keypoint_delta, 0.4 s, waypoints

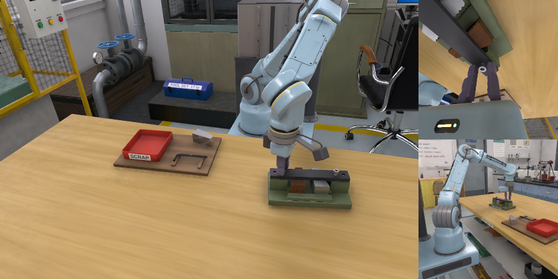R 142 468 590, 1 100 0, -54 0 -84, 19. Camera 549, -4 53 84, 100 7 0

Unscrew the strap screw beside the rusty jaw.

R497501506518499472483499525
